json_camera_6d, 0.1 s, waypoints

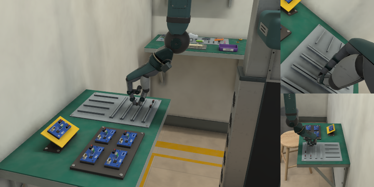R -10 27 880, -4 94 33, -95 -14 29, 0, tips 15 37 125, 16 55 126, 7 44 71. Base. Camera 427, 0 -91 -41
{"arm": {"position": [-0.010, 0.027, 0.880], "rotation": [-0.316, 0.307, -0.898, -0.948, -0.138, 0.286], "gripper": 0.000, "thumb": [0.015, 0.037, 0.125], "index": [0.016, 0.055, 0.126], "middle": [0.007, 0.044, 0.071]}, "base": [0.000, 0.000, 0.000]}

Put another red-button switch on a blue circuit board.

{"arm": {"position": [-0.039, 0.012, 0.895], "rotation": [-0.306, 0.309, -0.900, -0.938, -0.258, 0.231], "gripper": 0.000, "thumb": [0.015, 0.040, 0.124], "index": [0.017, 0.053, 0.126], "middle": [0.007, 0.044, 0.071]}, "base": [-0.001, 0.000, 0.000]}
